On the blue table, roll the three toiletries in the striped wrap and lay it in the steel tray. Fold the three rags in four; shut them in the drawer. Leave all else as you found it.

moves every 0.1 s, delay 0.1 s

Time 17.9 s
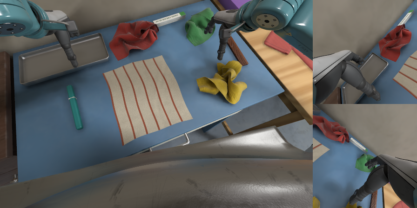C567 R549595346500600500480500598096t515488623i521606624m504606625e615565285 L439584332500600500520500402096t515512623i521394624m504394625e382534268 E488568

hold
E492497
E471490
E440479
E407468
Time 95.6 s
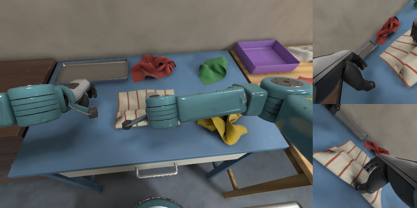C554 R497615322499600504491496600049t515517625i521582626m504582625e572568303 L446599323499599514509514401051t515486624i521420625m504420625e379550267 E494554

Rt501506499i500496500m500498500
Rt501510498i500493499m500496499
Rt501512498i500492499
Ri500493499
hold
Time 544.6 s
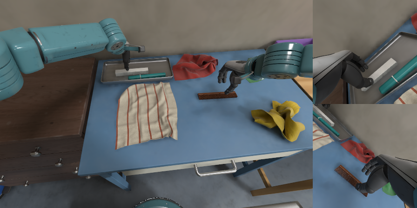C554 R565601345499600502491498600040t515519625i521574625m504574625e621525278 L469605381499600503510503401032t515477624i521430626m504430625e427540299 E494554

L504505500
L503505500
L502505500
L502505500500499499500
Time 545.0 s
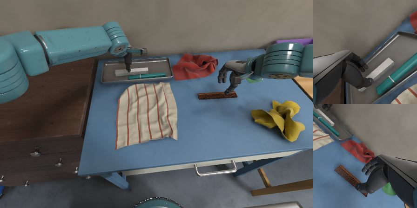C554 R565601345499600502491498600040t515519625i521574625m504574625e621525278 L470607381499600503510503401032t515477624i521430626m504430625e429541299 E494554

L502505500
L503505500
L502506500
L501506501
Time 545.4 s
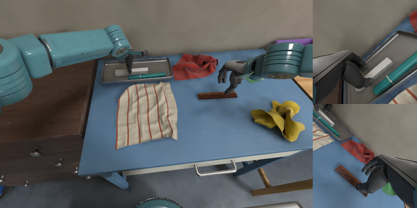C554 R565601345499600502491498600040t515519625i521574625m504574625e621525278 L471609381500600503511503401032t515477624i521430626m504430625e430543299 E494554

L500506501
L501506500
L501506500
L500505500
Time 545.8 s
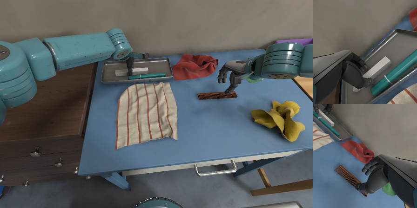C554 R565601345499600502491498600040t515519625i521574625m504574625e621525278 L471612381500600503511503401032t515477624i521430626m504430625e431544299 E494554

L500504500
L500503500
hold
hold
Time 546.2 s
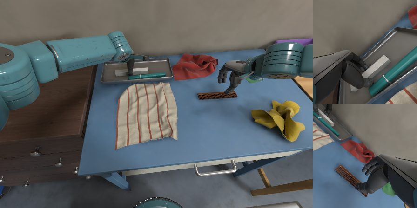C554 R565601345499600502491498600040t515519625i521574625m504574625e621525278 L472614381500600503511503401032t515477624i521430626m504430625e432545299 E494554

L500500500
hold
Lt500495500i500506500m500505500
hold
Lt500495500i500506500m500505500
Lt500495500i500506500m500505500
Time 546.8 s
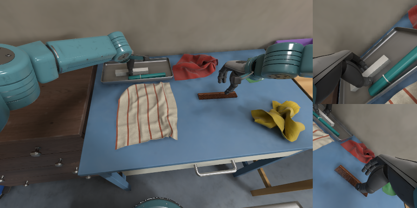C554 R565601345499600502491498600040t515519625i521574625m504574625e621525278 L472614381500600503511503401023t515473624i521435626m504434625e432546299 E494554

Li500506500m500505500
Lt500501500i500501500m500505500
Lt500496499i500503499m500500499
Lt500491498i500505498m500500499
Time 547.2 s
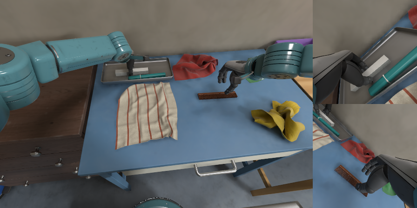C554 R565601345499600502491498600040t515519625i521574625m504574625e621525278 L472614381500600503511503401019t515473625i521438626m504438626e432546299 E494554

Lt500490497i500506498
Li500506498m500503499
hold
Lt501492498
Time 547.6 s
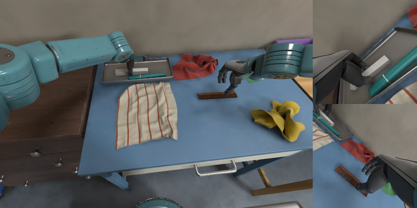C554 R565601345499600502491498600040t515519625i521574625m504574625e621525278 L472614381500600503511503401018t515471624i521438626m504437625e432546299 E494554

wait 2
L502499500
L504498500
L509498501
L514498501499500500500
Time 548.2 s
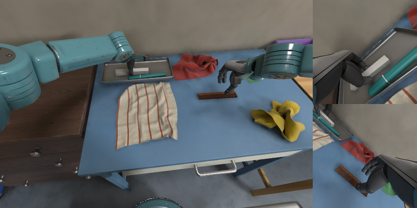C554 R565601345499600502491498600040t515519625i521574625m504574625e621525278 L472613381500600503511503401018t515471624i521439625m504437625e432545299 E494554

L520499501
L523500502500499501500
L524500502
L523500501500499500500
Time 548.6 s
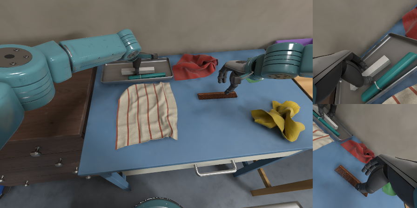C554 R565601345499600502491498600040t515519625i521574625m504574625e621525278 L480613381500600502512502401018t515471624i521439625m504437625e440547299 E494554

L518500501
L513501501501499500500t502491498
L508502501e510508497
L504502500500500500500e506508498
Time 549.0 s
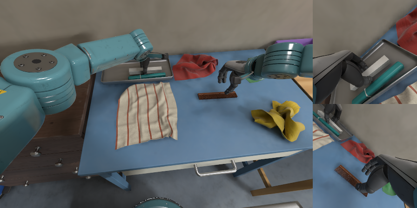C554 R565601345499600502491498600040t515519625i521574625m504574625e621525278 L488613382500600502513502401018t515471624i521439625m504437625e450548298 E494554

Le502504500
hold
L500500501
hold
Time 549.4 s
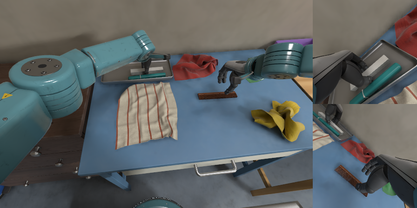C554 R565602345499600502491498600040t515519625i521574625m504574625e621525278 L489614382499600502513502401017t516471624i521438626m504437625e451550297 E494554

L501500500
Lt501494499i500505499m500502500
Lt500498500i500502500m500501500
L500499500t500501500i500499500m500499500
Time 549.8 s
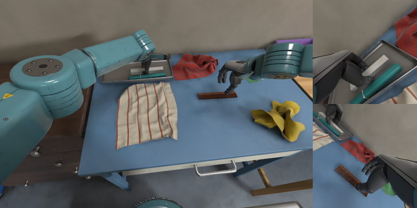C554 R565601345499600502491498600040t515519625i521574625m504574625e621525278 L489614382500600502513502401018t516471624i521438626m504437625e452551297 E494554

L500497500m500498500
L500494500t500501500i500498500m500498500e496501500
L500492500t500502500i500497500m500497500
L500491500
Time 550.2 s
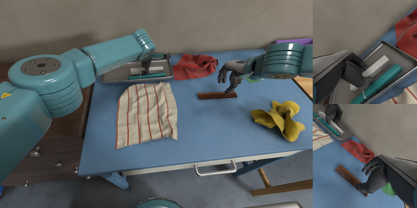C554 R565601345499600502491498600040t515519625i521574625m504574625e621525278 L489612382500600502513502401021t515473624i521437626m504436625e451550298 E494554

L500492500t500501500i500497500
L500495500m500499500
L500498500
hold
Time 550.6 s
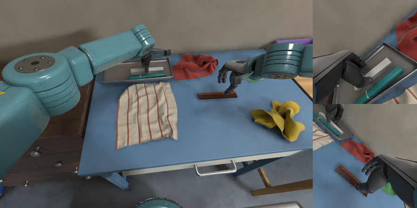C554 R565601345499600502491498600040t515519625i521574625m504574625e621525278 L489609382499600502513502401026t515474624i521433626m504433625e450549298 E494554

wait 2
L500499500t500504500i500495500m500495500
L500499499t500510500i500490500m500489500
L500498498t500515500i500485500m500485500
L500498498501500499500t500517500i500484500m500484500
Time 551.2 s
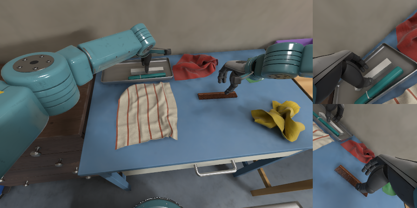C554 R565601345499600502491498600040t515519625i521574625m504574625e621525278 L489609382500600502513502401035t515478625i521428626m504428625e449549298 E494554

L500498498
L499498497
L500498497
L500498498
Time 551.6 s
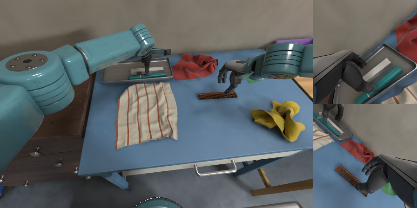C554 R565601345499600502491498600040t515519625i521574625m504574625e621525278 L489608381500600503513503401066t515494625i521412626m504412625e446549298 E494554

L500499498
L500500498
L500501498
L500502499
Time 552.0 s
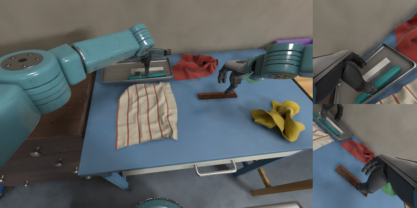C554 R565601345499600502491498600040t515519625i521574625m504574625e621525278 L489608380500600503513503401068t515495625i521412626m504412625e445548299 E494554

L500502499
L500502498
L500502498
hold
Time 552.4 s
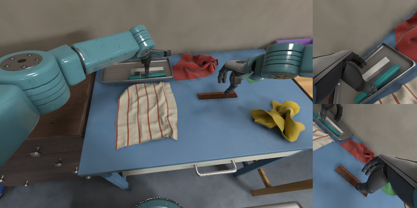C554 R565601345499600502491498600040t515519625i521574625m504574625e621525278 L489608379500600503513503401068t515495625i521412626m504412625e444549299 E494554

L500501499
hold
L500501499
hold
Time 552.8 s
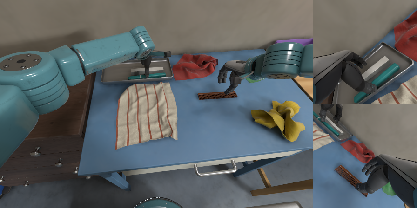C554 R565601345499600502491498600040t515519625i521574625m504574625e621525278 L489609379500600503513503401068t515495625i521412626m504412625e444549298 E494554

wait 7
L499501500
hold
L500502500
L500503500
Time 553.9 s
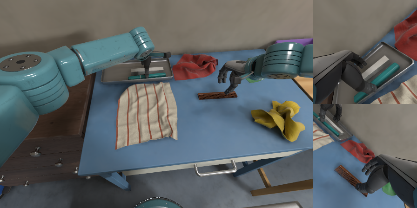C554 R565601345499600502491498600040t515519625i521574625m504574625e621525278 L489609379500600503513503401068t515495625i521412626m504412625e444549298 E494554

L500504500
L500503501499499501500
L501503501
L501503500500500500500
